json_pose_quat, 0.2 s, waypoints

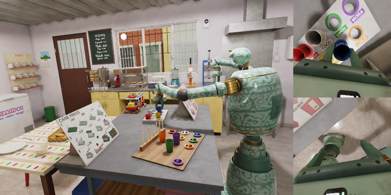R 431 -174 1130, -1 0 -100, 26 -97 0, 110. L 647 399 956, 21 -8 -97, -26 -97 2, 47. Base. Camera -568 1411 1413, 79 -57 -21, -60 -80 -7
{"right": {"position": [0.431, -0.174, 1.130], "rotation": [0.001, -0.991, -0.131, 0.004], "gripper": 0.110}, "left": {"position": [0.647, 0.399, 0.956], "rotation": [0.026, 0.985, -0.128, 0.110], "gripper": 0.047}, "base": [0.000, 0.000, 0.000]}

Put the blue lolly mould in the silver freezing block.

{"left": {"position": [0.647, 0.399, 0.934], "rotation": [0.025, 0.985, -0.128, 0.111], "gripper": 0.044}}
